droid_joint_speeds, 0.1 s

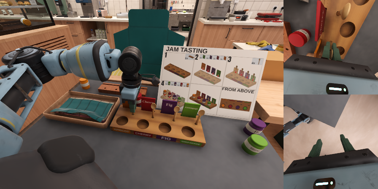R joints -9 104 68 133 113 -99 -9, 358 -330 164, 1 0 -100, 91 -41 1, 60. L joints 132 64 -92 117 95 -93 -8, 463 310 70, -1 0 -100, -88 -48 1, 8. Torso joints 285. Base. Head 40 38. Camera 216 55 418, 60 51 -62, 64 -77 0

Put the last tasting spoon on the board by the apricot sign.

[0.00, 0.00, 0.00, 0.00, 0.00, 0.00, 0.00, 0.45, 0.00, 0.00, 0.00, 0.00, 0.00, 0.00, 0.00, 0.79, 0.000, 0.000, 0.000, 0.00, 0.00, 0.00]
